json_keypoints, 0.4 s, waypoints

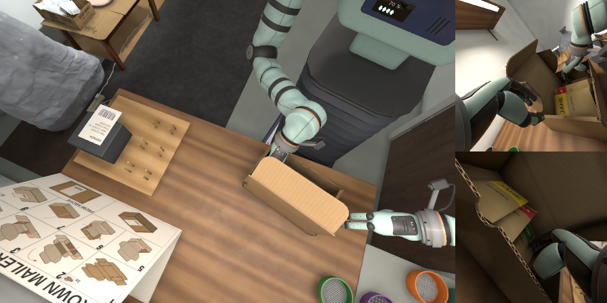R 430 -86 15, 2 -20 -98, 100 3 1, 57, tips 14 4 105, 18 74 105, 3 73 106. L 462 130 142, 11 -37 -92, -60 72 -36, 24, tips 13 -21 105, 18 -58 105, 4 -58 106. Base. Camera 633 -72 662, -27 -20 -94, -56 83 -2
{"right": {"points": [428.5, -61.6, 132.9, 392.0, -87.1, 15.1, 468.7, -85.0, 15.9], "thumb": [13.6, 4.0, 104.6], "index": [17.9, 73.7, 105.2], "middle": [3.5, 73.0, 105.6]}, "left": {"points": [448.4, 175.4, 252.3, 448.5, 146.3, 133.8, 474.9, 114.6, 149.8], "thumb": [12.9, -20.8, 104.6], "index": [17.9, -57.8, 105.2], "middle": [3.7, -57.7, 105.6]}, "base": [0.0, 0.0, 0.000]}

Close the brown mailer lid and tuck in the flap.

{"right": {"points": [424.3, -46.1, 181.9, 405.6, -72.1, 64.6, 445.3, -70.8, 64.7], "thumb": [14.3, 33.6, 100.6], "index": [17.8, 54.2, 103.8], "middle": [3.5, 63.4, 103.6]}, "left": {"points": [464.4, 137.2, 359.2, 429.2, 119.6, 240.5, 491.7, 88.3, 247.4], "thumb": [12.9, -7.8, 104.6], "index": [17.9, -70.8, 105.2], "middle": [3.7, -70.7, 105.6]}, "base": [0.1, 0.0, 0.000]}
